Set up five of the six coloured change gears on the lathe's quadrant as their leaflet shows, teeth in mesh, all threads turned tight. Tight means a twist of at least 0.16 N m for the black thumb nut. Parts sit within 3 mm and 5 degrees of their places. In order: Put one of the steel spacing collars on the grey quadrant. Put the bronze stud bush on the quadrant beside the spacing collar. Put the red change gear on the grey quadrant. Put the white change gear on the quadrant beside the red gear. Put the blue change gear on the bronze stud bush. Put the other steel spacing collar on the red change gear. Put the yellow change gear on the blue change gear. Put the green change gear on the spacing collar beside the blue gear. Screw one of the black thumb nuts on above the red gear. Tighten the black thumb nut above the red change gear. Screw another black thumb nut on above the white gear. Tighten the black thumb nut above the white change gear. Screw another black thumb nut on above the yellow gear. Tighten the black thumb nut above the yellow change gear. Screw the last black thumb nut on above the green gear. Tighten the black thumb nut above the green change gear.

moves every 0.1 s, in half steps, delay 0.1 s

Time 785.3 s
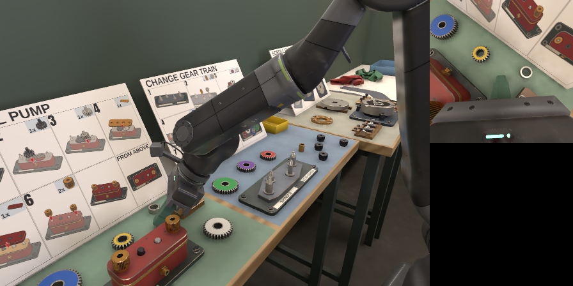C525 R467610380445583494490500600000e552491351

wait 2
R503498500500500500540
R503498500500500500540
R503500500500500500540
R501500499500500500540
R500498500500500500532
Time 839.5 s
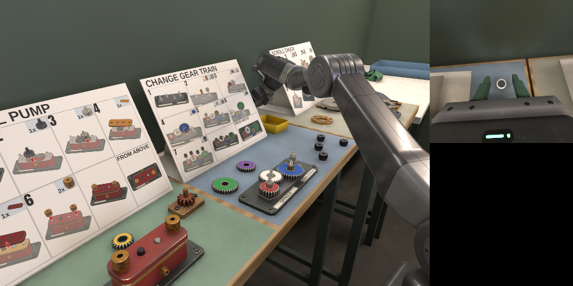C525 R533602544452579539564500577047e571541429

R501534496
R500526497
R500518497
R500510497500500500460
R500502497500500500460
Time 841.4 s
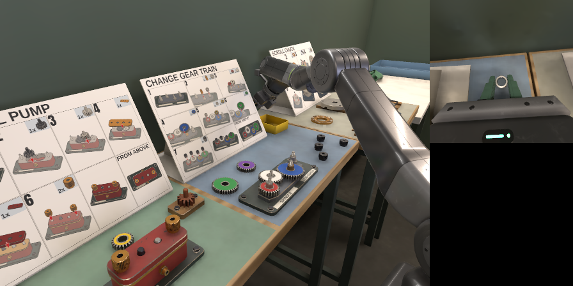C525 R536603541452579539564500577026e574535426

R562414443499496499500
R563414442499496499500
R563416442
R558418439499496499500
R539432430499494499500
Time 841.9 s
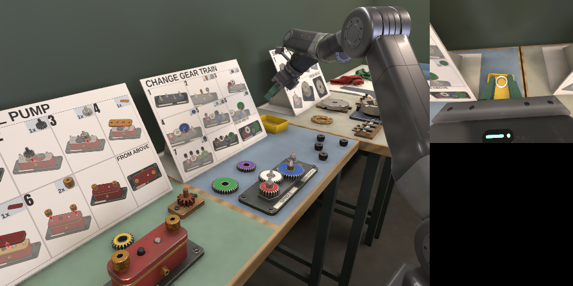C525 R553580526452579538561499579026e584513412

R516448419500494500500
R489468404500492500500
R469484393499490499500
R456494390499488499500
R453498387499488499500
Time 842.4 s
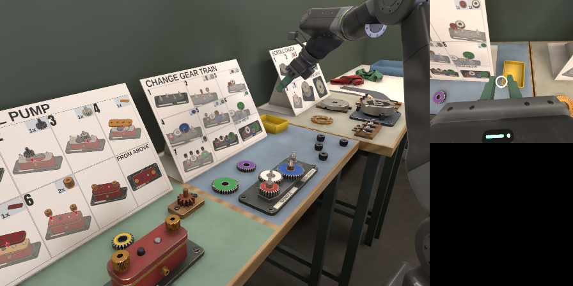C525 R555568503450579535556499583026e587497392

R451500385497490500500
R451498385497490500500
R451498385500488500500
R451498385500488500500
R454500385500488500500
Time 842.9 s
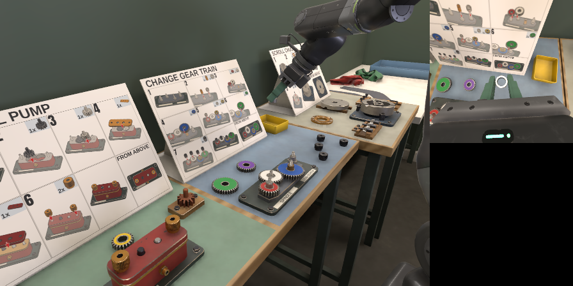C525 R542568472447580529547500588026e587486370

R456504387500488500500
R464514389499488501500
R473524389499490501500
R485538390499490501500
R493548391500488500500
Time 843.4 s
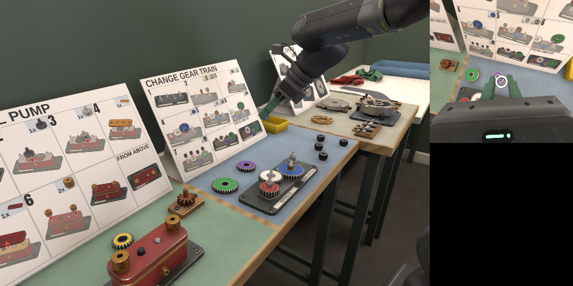C525 R531572442444579523538500593026e590481349

R497554393500488500500
R497556393499488501500
R497550404499490501500
R499542419500492500500
R500530442500494500500
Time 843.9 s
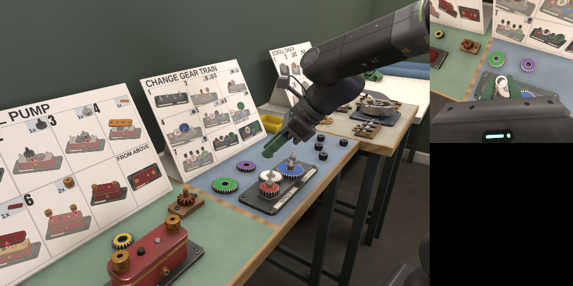C525 R530586413441579518528500596026e596480338

R500518465
R500508486
R498502496
R500500500500498500500
hold
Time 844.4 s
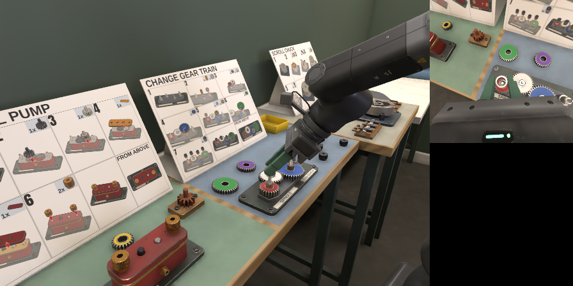C525 R530591404441579516526500597026e598480335

hold
hold
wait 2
R500502503
hold
hold
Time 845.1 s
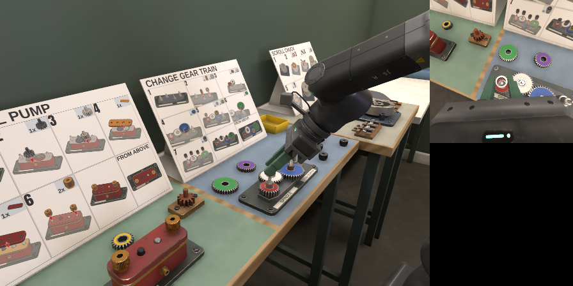C525 R530591404440579516525500597026e598480336

hold
R501502499
R501506499
R501514499
R501520499
R501524499
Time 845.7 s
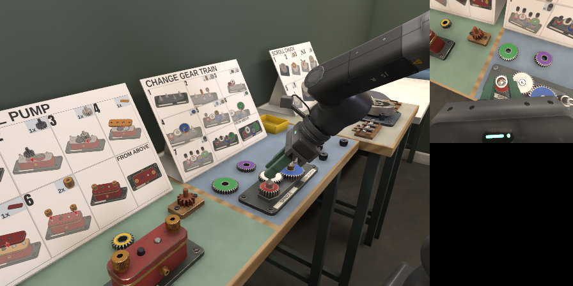C525 R530593404440579516525500597026e597480337

R500526500
R500524500
R500520500
R500512500
R500506500
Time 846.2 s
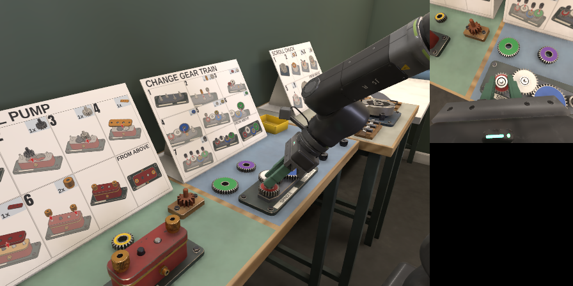C525 R530599404440579516525500597026e593480342

R501502499
hold
R500500500
hold
R500500500500500500517
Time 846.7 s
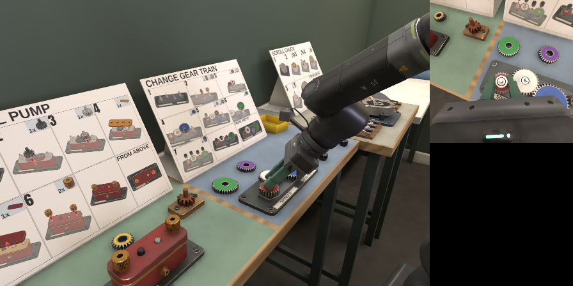C525 R530600404440579516525500597026e592480343

hold
hold
hold
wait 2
R499492499
R497484497
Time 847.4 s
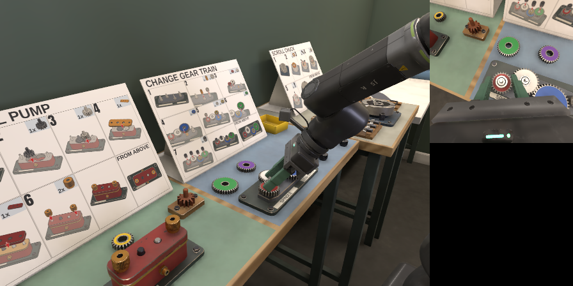C525 R530600404440579516525500597043e592480343

R486476492500494497500
R468468484500486494500
R443462473503478491500
R420460463502468489521
R404466456500460489500
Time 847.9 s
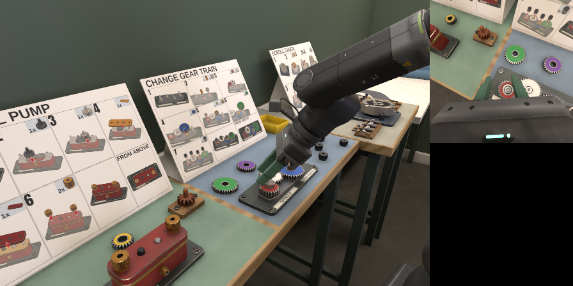C525 R523593401442581510515498599043e594480339

R397474452500458489500
R391482449500456492500
R391490447500454494500
R391496449498454496500
R391498449497454497500
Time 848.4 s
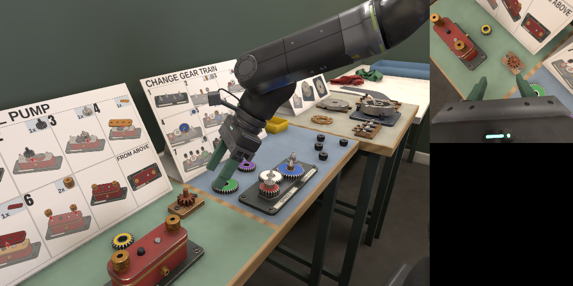C525 R495587387451587490475498597064e582481344

R390500448496454502500
R392504448494456503500
R400516452493456504500
R407530456493456507500
R424544464492460509500
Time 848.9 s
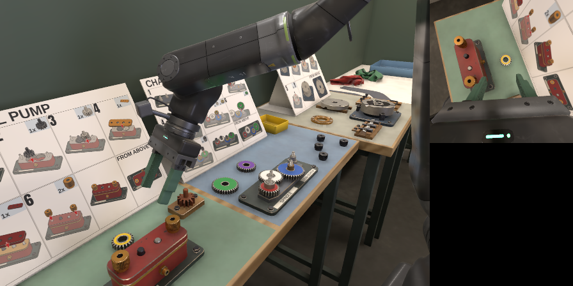C525 R465588373461586468437501578064e557489351

R441552472493466507500
R463542481496476507500
R481528488497486506500
R494510495497494503500
R500502500
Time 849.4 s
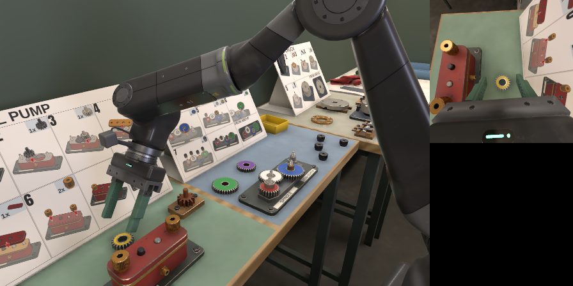C525 R451600366468583454418500557064e539500356

hold
hold
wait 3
R506496500
hold
hold
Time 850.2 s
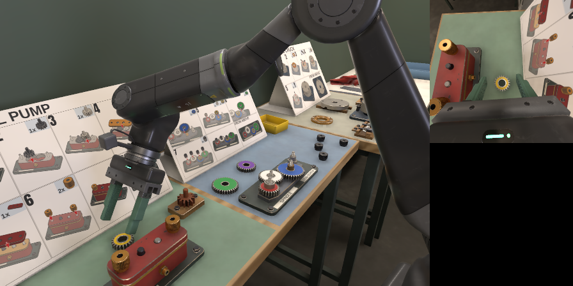C525 R451600366468582453418500557064e539500356

hold
R503506500500494500500
R503514500500488500500
R501524501500484500500
R503530500500482500500
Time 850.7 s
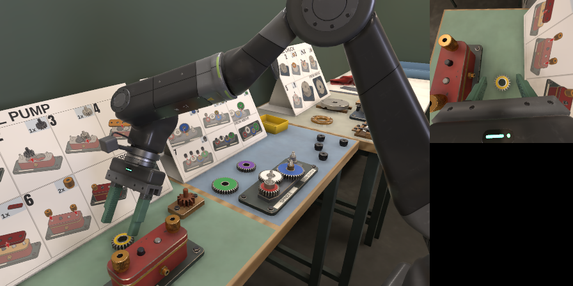C525 R451602366471582451415500552064e537501357

R503534500500486500500
R503528500500490503500
R503518500
R503510500500500500460
R503504500500500500460
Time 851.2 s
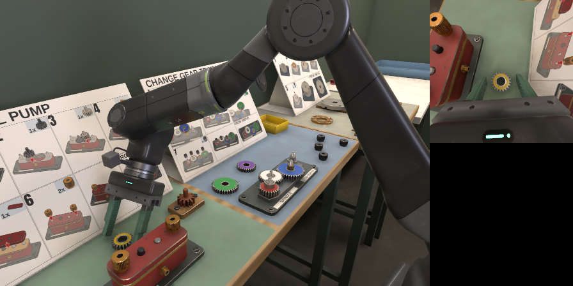C525 R451610366475582448410500543064e532506359

R501500499500500500460
hold
R503498500500500500460
R503498500500500500490
R503498500500500500490
R503498500500500500490
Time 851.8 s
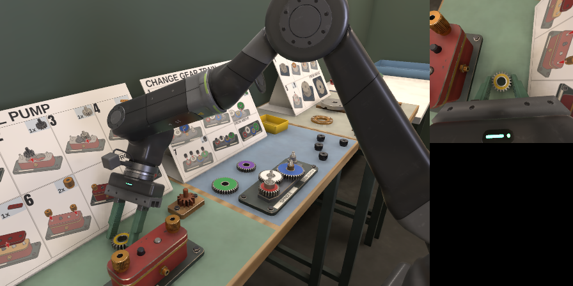C525 R451610366475582448410500544043e531506359

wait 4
R506492500501498501500
R510482504504494501500
R526468513513482507500
R545456526523466511500
R570446539533446512500
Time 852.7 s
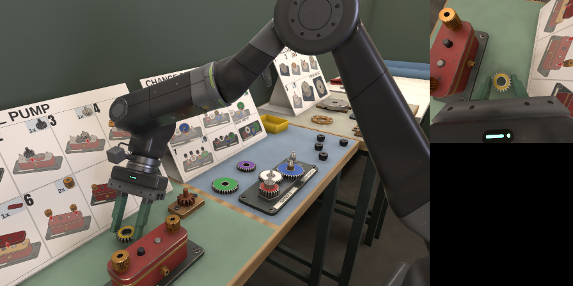C525 R454606368477585452406494534043e534504358

R588442550540430513500
R598444556543420513500
R601448559541416509500
R605458561538412503500
R611472563537410496500
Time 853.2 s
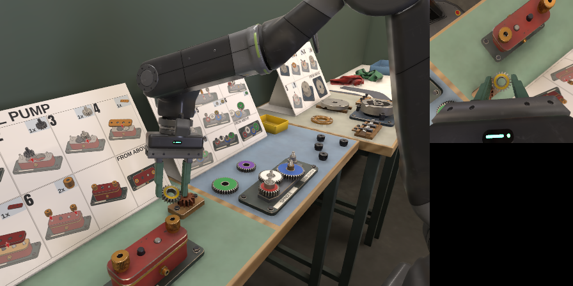C525 R479592383493597475409483461043e551492354

R614484566532410492500
R615494567529408486500
R615498567526408481500
R615498567523408475500
R615496567517410470500
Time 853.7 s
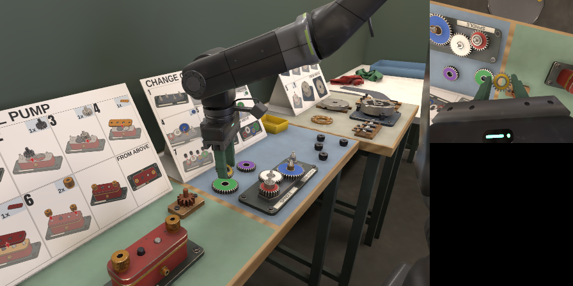C525 R509589401512599505471509405043e565486350

R617496566516410466500
R615500567513412460500
R612504565509416456500
R601508559504426455500
R586510548503438459500
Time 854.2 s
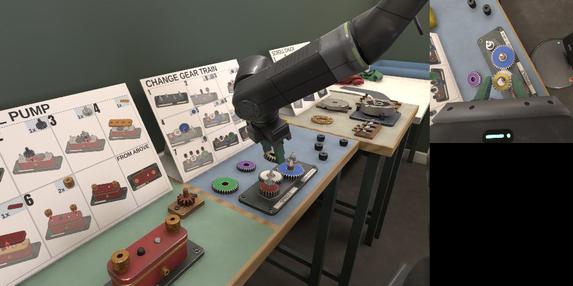C525 R539589419530589533554513417043e575483349

R562510534502456469500
R536508520502474480500
R516504509501488490500
R506500503
hold
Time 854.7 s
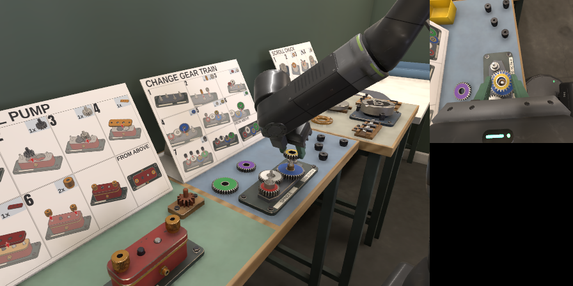C525 R551591426537582544577500436043e577483351

R501500499500500500500
hold
hold
hold
R499500499
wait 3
R501502499
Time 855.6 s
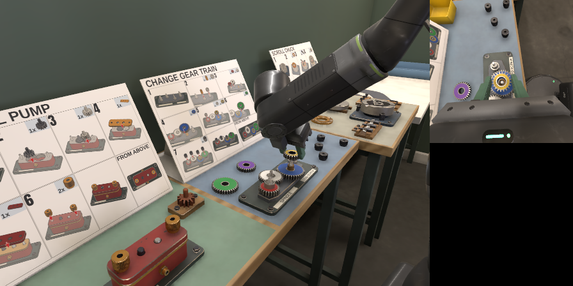C525 R551591426537582544577500436043e576483351

R501508499
R501514499
R501520499
R500522500
R500524500
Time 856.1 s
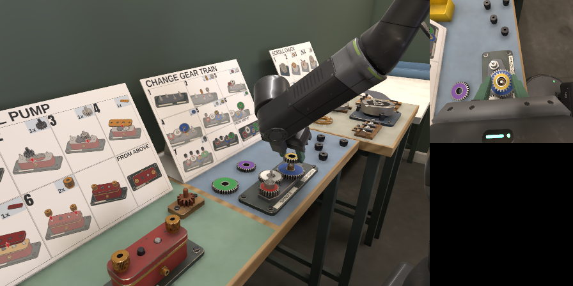C525 R551595426537582544577500436043e575484352

R503522500
R503518500
R501512499
R500508500
hold
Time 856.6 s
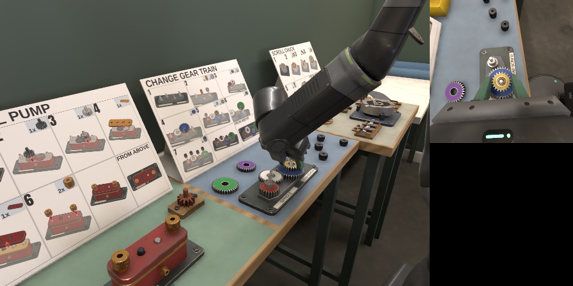C525 R551600426537582544577500436043e571485355

hold
R501500499500500500517
hold
hold
hold
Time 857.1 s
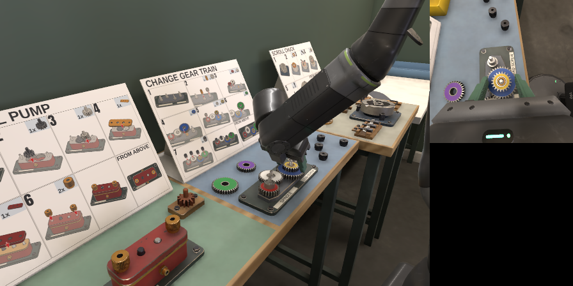C525 R551601426537582544577500436060e571485355

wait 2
R500494500
R499488499500498500500
R489478498499494501500
R476470496496486502500
R452470493493470502500
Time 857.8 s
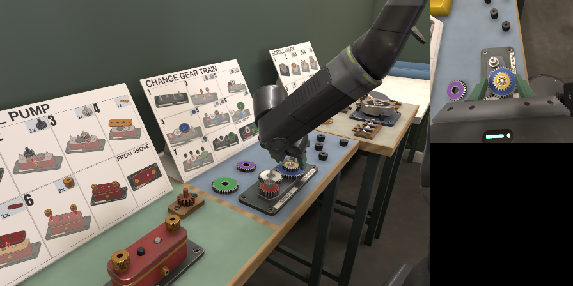C525 R550598426535582545578500438060e572484354

R429472488492458503532
R410480487492448503500
R398490486493440504500
R396506485496436504500
R399518485502438504500
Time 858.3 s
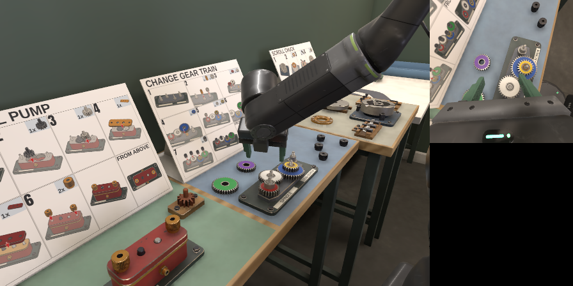C525 R529592423514586549597498475085e574483349

R410528487506444503500
R425534490506452503500
R449528493504466501500
R472518495504478501500
R490508496501490501500
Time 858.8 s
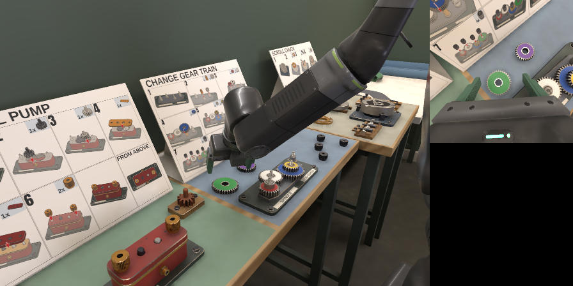C525 R507599420489584552598499522092e566486351

hold
hold
hold
hold
R500506500500498500500
R500514500500496500500
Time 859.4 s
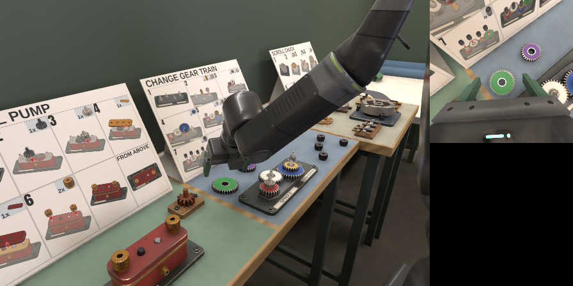C525 R505600419486584552596500527092e565486351

R503526500500496500500
R503532500500496500500
R500534500
R500530500500498500500
R503520500
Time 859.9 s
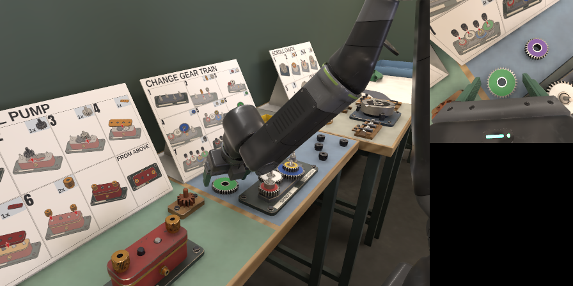C525 R505608419484584552595499530092e561488355

R501510499500498503460
R501502499500500503460
R503500500500500500460
hold
hold
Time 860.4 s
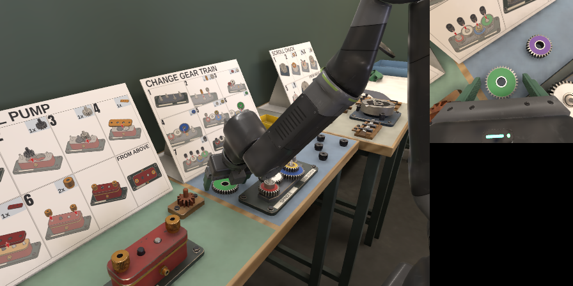C525 R505610419483584552595500531083e559489357

R501498499500500500460
R501498499500500500490
R501498499500500500490
R501498499500500500490
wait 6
R501496499
hold
hold
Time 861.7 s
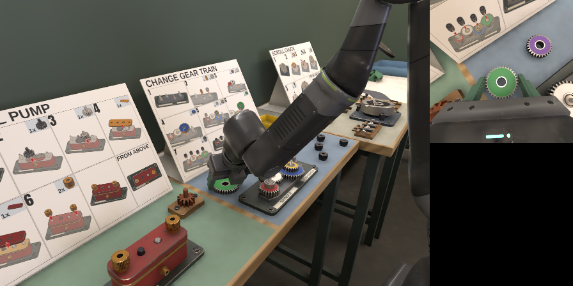C525 R505610419484584552595500531071e559489356

hold
R504490501
R509478503500502500500
R521458506500508500500
R536440512500512500500
R554426518500518500500
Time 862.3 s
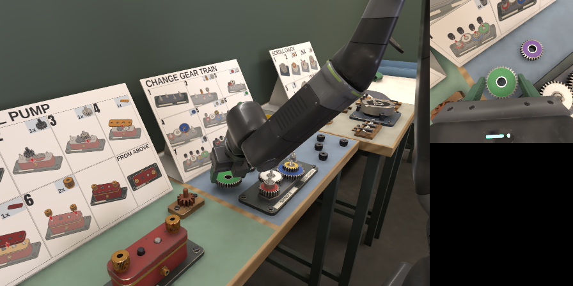C525 R508604421486584552596500527071e563487354

R573422525500522500500
R587434533500526500500
R599452538500526500500
R609478542500526500500
R615498545501528499500
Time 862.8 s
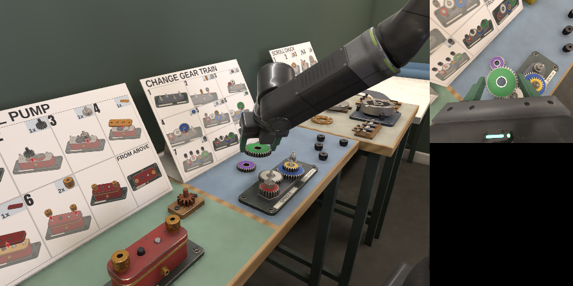C525 R530588429496585553600501506071e581482347

R606510542503526497500
R590512536503520497500
R564510525503514500500
R540508513503510500500
R519504504
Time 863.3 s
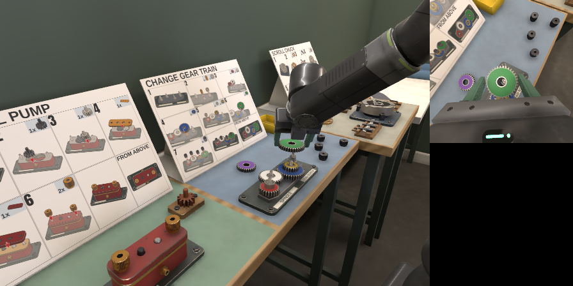C525 R553591439507584554599500487071e586481349

R504500501
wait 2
R501498499
hold
R501500499
R500504500
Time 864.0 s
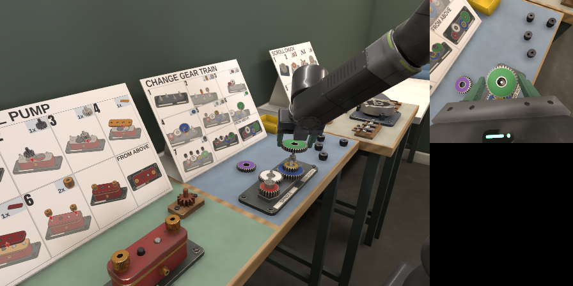C525 R555591439508584554599500486071e586481349

R500510500500498500500
R500518497
R500522497500498500500
R501524499
R500522500
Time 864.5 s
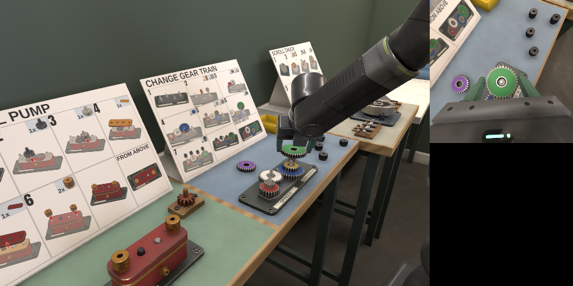C525 R555596439507584554599500487071e584482352

R500520497
R500516497
R501510499
R501504499
hold
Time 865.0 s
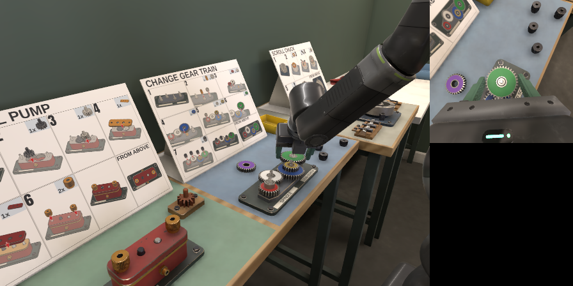C525 R555601439507584554599500487071e581483356

hold
R501500499500500500517
hold
hold
hold
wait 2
